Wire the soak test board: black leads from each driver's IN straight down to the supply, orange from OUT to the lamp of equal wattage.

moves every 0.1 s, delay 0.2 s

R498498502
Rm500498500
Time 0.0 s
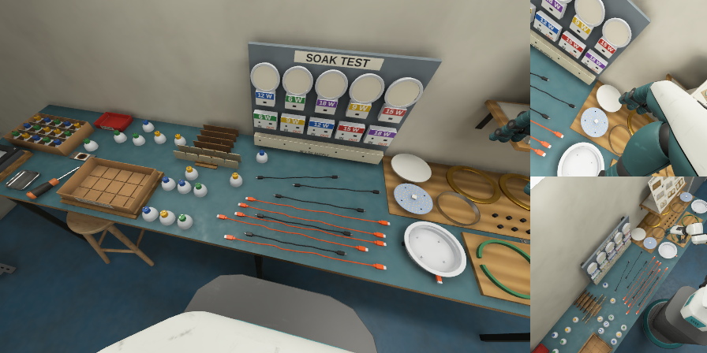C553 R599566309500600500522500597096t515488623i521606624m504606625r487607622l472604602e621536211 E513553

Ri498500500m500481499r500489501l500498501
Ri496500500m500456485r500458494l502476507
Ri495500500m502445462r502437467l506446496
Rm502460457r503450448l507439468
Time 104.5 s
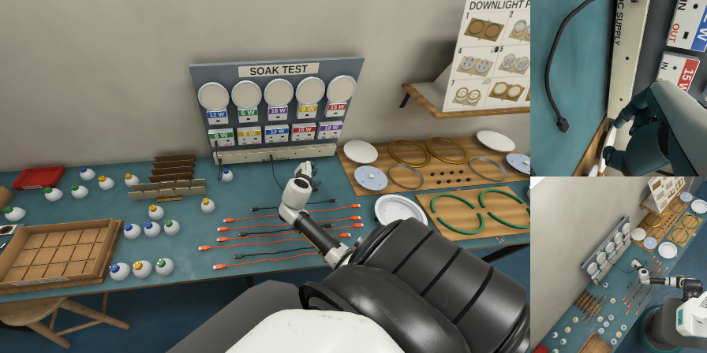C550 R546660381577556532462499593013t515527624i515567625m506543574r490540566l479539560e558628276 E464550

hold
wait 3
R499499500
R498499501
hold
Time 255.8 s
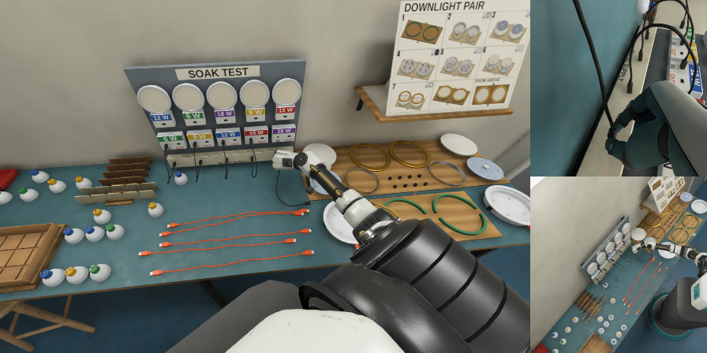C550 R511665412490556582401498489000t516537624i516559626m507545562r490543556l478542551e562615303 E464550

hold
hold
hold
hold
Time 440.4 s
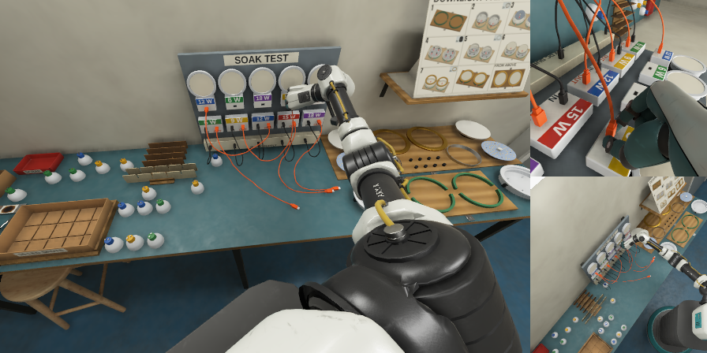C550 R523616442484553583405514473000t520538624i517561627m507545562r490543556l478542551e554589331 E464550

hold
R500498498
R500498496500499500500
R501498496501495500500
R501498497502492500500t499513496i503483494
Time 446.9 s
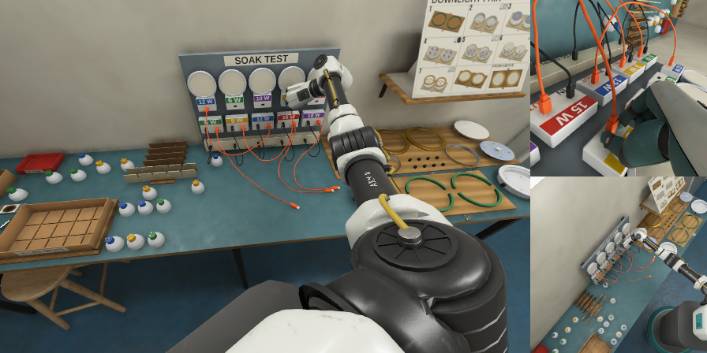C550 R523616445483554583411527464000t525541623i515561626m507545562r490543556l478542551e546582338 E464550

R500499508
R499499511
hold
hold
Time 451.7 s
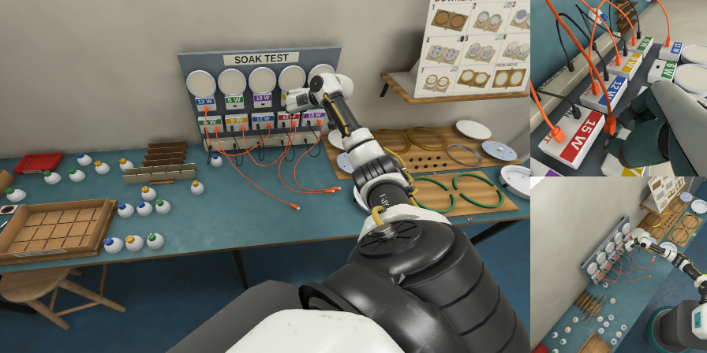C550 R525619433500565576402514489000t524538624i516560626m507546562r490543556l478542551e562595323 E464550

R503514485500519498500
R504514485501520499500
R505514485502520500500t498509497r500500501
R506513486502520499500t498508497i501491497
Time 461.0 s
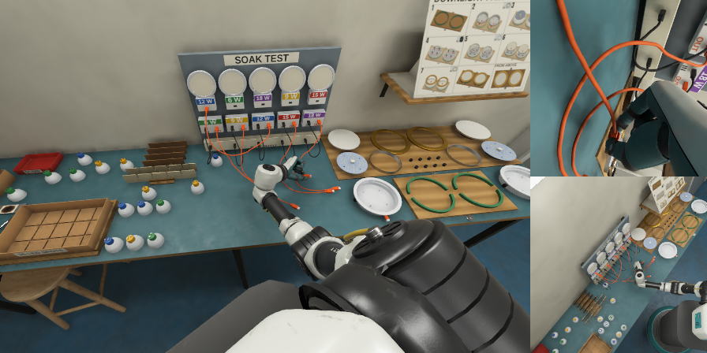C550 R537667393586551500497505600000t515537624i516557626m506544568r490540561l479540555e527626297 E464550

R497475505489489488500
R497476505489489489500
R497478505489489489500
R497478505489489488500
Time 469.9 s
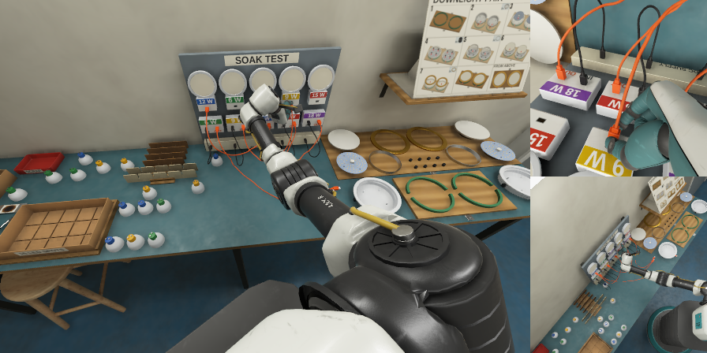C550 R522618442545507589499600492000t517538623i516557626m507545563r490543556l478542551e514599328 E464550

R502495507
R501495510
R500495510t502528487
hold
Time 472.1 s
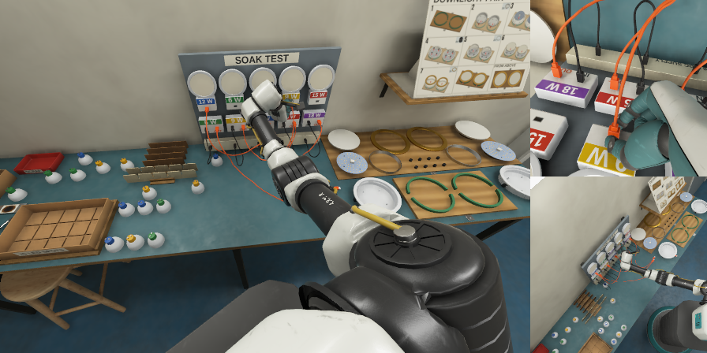C550 R522617443544511589494599491000t517539623i516560626m507545563r490543556l478542551e515597329 E464550

R501498497501500499500t497487501m500499504r500497504l500499503
R501499493504501498500t496487502i499503500m500499508r500498507l501498505
R500499490506502497500t496489502i500499500l500499504
R500500488506502497500t498498501m500500503r500500504
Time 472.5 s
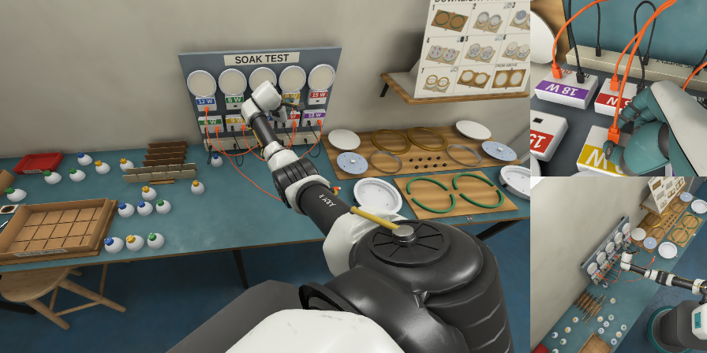C550 R522618442544510589495600492010t517530623i515567625m507544566r490541559l478541553e515598327 E464550

R500499489505501497500t500504500m500500502l500500502
R501499492503501498500m500500502r500500502
R500499496t501504500r500500502l500500502
Rm499500502
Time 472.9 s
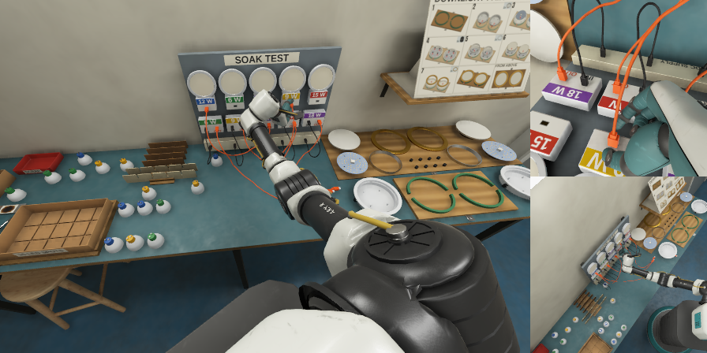C550 R523618438546501589499600499013t514526625i515566625m507543571r490540564l478540557e517604323 E464550

hold
Rl501500501
R500498499
R500498499500499499500
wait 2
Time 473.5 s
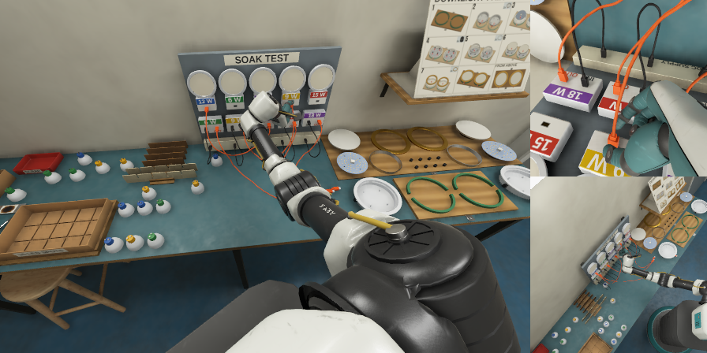C550 R523618438547501588499600500011t515528625i515566625m506543574r490540566l479539560e517605323 E464550

hold
Rt500506500i500495500
hold
Rt500506500i500494500
Rt500506500i500494500
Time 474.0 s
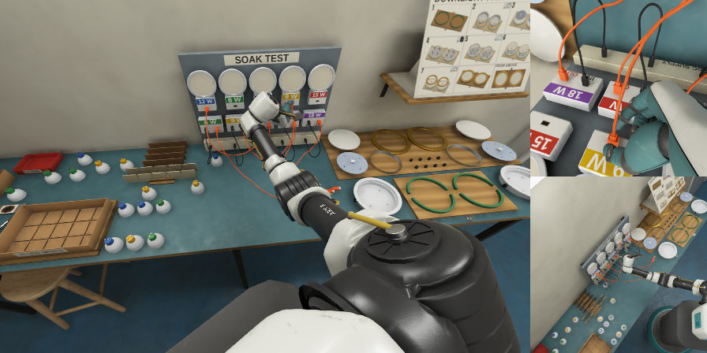C550 R523618438546500589500600500007t515531625i515563626m506543574r490540566l479539560e517605323 E464550

Rt500506500i501494500
Rt500502500i501494500
Rt500503499i500497499
Rt501514495i502487495m500500499r500500498l500500499
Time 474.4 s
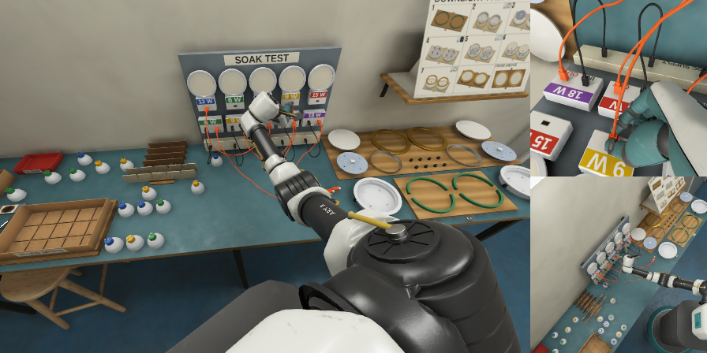C550 R523618438546500589500600500000t515536625i516557626m506543574r490540566l479539560e517605323 E464550

Rt503526489i504477489m501500497r500500497l500500497
Rt504533484i506471484
Ri506471484m500500497r500500497l501500497
R500497499m500500497r500500497
Rt503528487i505474487m500500497r500500497l501501498
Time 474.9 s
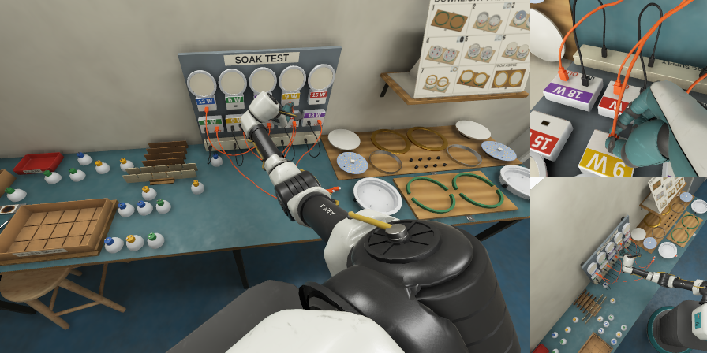C550 R523618438546500589500600500000t516539624i517555625m506543571r490540564l479540557e517605323 E464550

R500497501t502520492i504482492m500500497r500500497l500500498
R500497503t502516494i503485494m500500497l500500498
R499497504m500500497r500501497l500500498
R499497505501500500500t502520492i504482492m500500497l500501498
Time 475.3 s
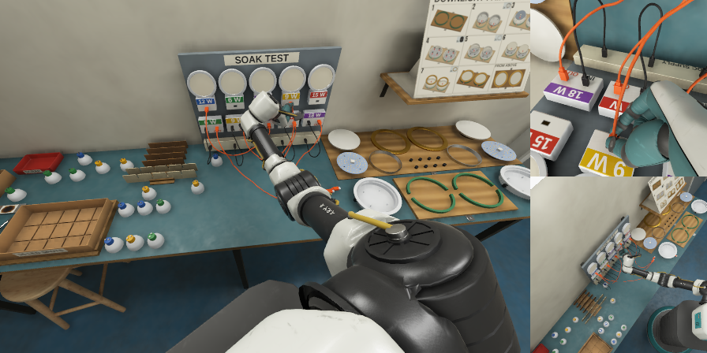C550 R523618438546500589500600500000t515539624i516555625m506543568r490540560l479540554e517604323 E464550

R500497507t501523491i503479490
R501498507t501525489i499476488m500501498r499501498l500501499
R499501507t502524489i495477488l500501499
Rt504524488i501474486m500501499r500501499
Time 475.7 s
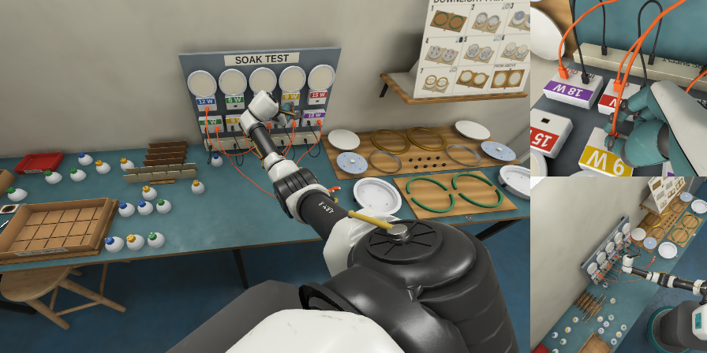C550 R523617440547500588500600501000t517542623i526553625m506543564r490541558l479541552e516603325 E464550

R494501509t506525488i503473486r500502500
Rt506526487i504472485
Rt506527487
hold
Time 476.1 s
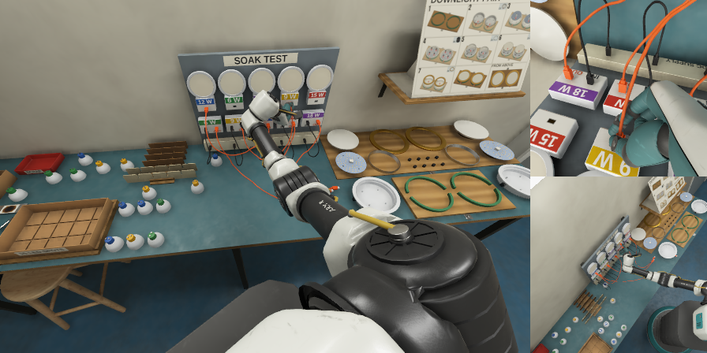C550 R523617441547499588500600500000t513542623i518553625m506545563r490542556l478542551e515602327 E464550

R494500507t505524489i503477488m500500501
R496499504t504510495i501491495m500498503r500498503l501499503
R497499502500500500500t503493500i499507500m500499509r500496505l501498507
R498498500t503487501i497513501m500501508r500499505l500499505
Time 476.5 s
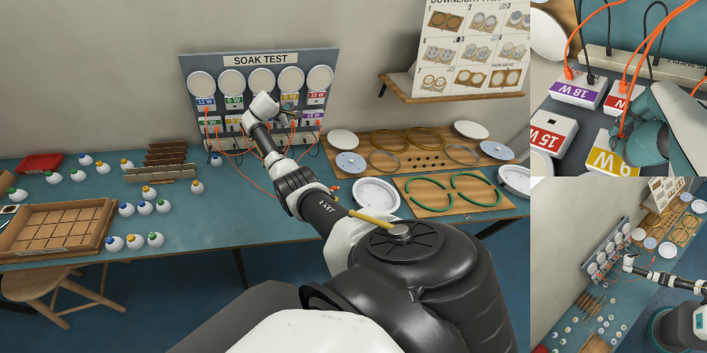C550 R523617441547499588501600500000t512541623i518552624m506545563r490543557l478542551e515602327 E464550

Rt502487502i496515502m500500506r500500503l500499502
R497498499i496517503m500500504r500500502l500500502
R495500500t500497501i496517503m500500502r500500502
R492503502500499501500i496516503m500500501r500500502
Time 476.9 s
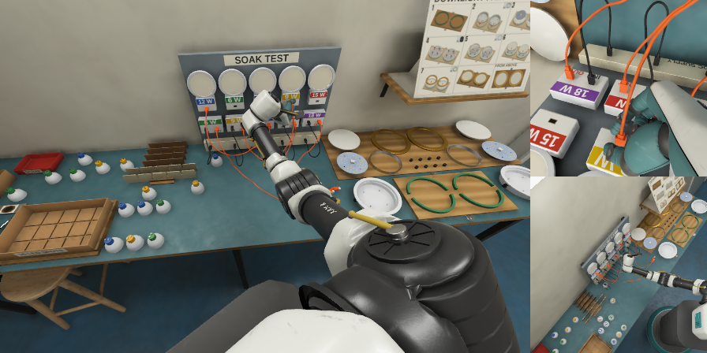C550 R524617439547499588501600500006t515529624i517557623m506544573r490541562l478540557e517604324 E464550

R494502501t500501500i500501501r500500502l500500501
Ri501495500r500500502
Ri501493499
Rr500500501l501499501
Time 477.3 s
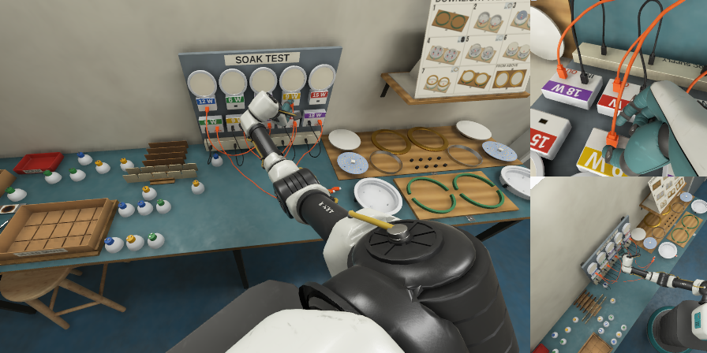C550 R522619439547500588500600500014t515528625i514571626m507544574r490541565l478540559e516603323 E464550

hold
hold
hold
hold
hold
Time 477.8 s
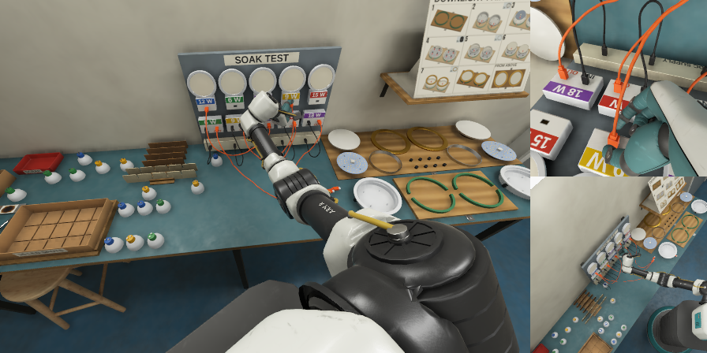C550 R522618439547500588500600500012t515528625i515566625m507543574r490540566l479539560e516603324 E464550

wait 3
R500498497
R500497496500500501500
R500497495
R500497495500500501500
hold
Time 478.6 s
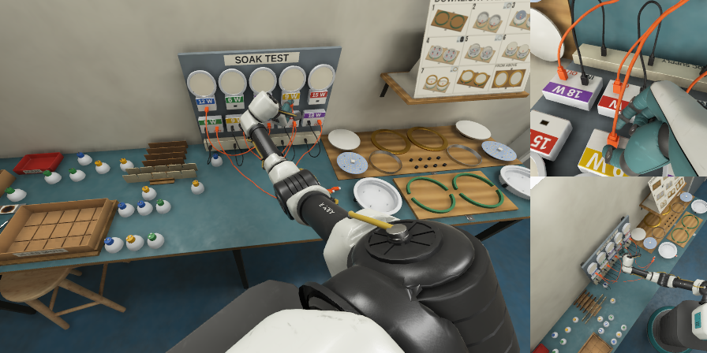C550 R522618438547500589499600500012t515528625i515566625m507543574r490540566l479539560e516604323 E464550

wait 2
R500497499
R500497499500500501500
R500497499
hold
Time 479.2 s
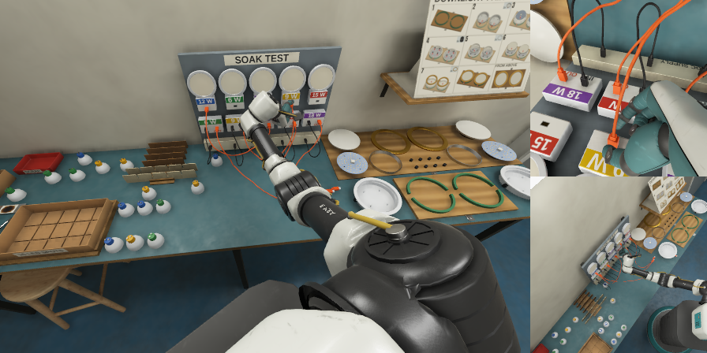C550 R523618438547501588498600500012t515528625i515566625m507543574r490540566l479539560e517605323 E464550

hold
Rt500505500i501495500
hold
Rt500505500i501495500
Rt500505500i500495500
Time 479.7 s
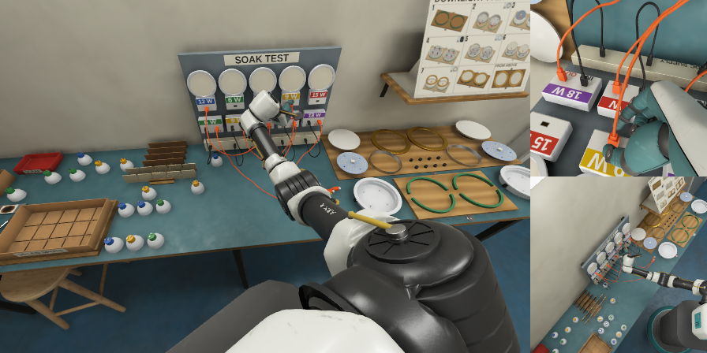C550 R523618438547501588498600500008t515530625i516563626m507543574r490540566l479539560e517604323 E464550

Rt500505500i500495500
Rt500505500i500495500
Rt500505500i501494500
Rt500506498i501494498l500500499
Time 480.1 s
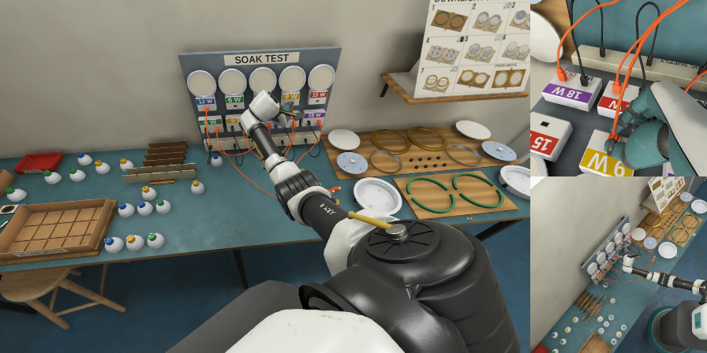C550 R523618438547501588498600500000t515536625i516558626m507543574r490540566l479539560e517604323 E464550

Rt501516493i503484493m500500497r500500497l500500498
Rt502525488i504476487l500500497
Rt503529487i505472486m500500497r500500497l501500497
Rm500500497r500500497
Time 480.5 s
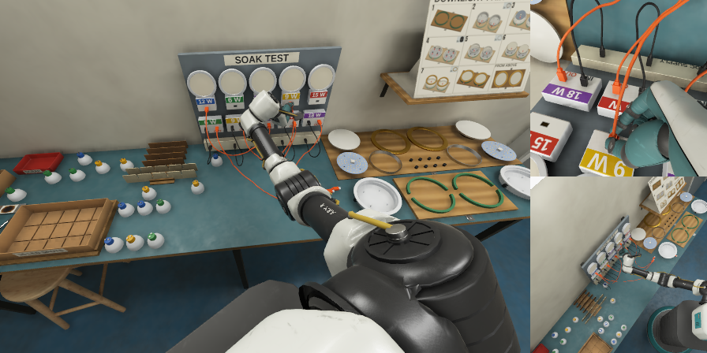C550 R523618438547501589498600500000t516538624i517555625m507544572r490540564l479539558e517604323 E464550

R500497499t502521492i503480491m500500497r500500497l501501497
R500497500t501514495i502486495m500500497r500500497
R500497502t501516494i503485494m500500497r500500497l500500498
R499497504t502519493i504481492m500500497r500501497l500500498
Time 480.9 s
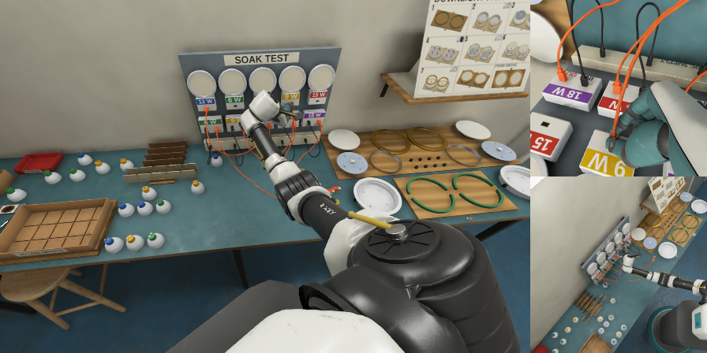C550 R523618438547501588498600500000t515539624i516555625m507544569r490540561l479540555e517604323 E464550

R499497505t502522491i503478490m500500497
R499497507t503525489i505476488m500500497r500501498l500501498
R499497508t503528487i506473486m500501498
R500497509t503530485i505470484m500501498r499501499l500501499
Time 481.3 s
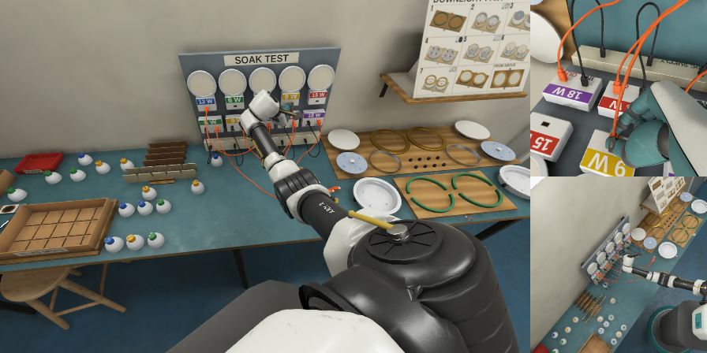C550 R522618439547502588498600499000t516539624i517555625m507544565r490541558l479540553e516603325 E464550

R499496511l500501499
Rr499501499
Ri505471484r500501499
hold
